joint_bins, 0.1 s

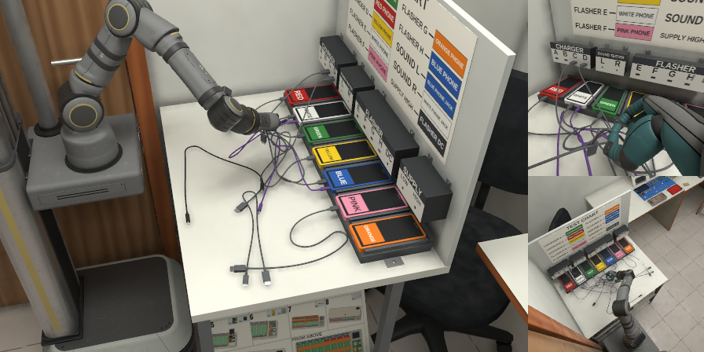R joints -9 31 -49 108 -94 -68 114, 505 -93 925, 5 61 -79, 100 -7 0, 0, tips 15 34 90, 17 41 91, 6 38 53. Torso joints 487. Base. Camera 253 -1234 1760, 16 74 -65, 97 -22 -1

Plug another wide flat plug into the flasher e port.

128 128 128 127 127 128 130 0 128 128 128 128 128 128 128 128 128 128 128 128 128
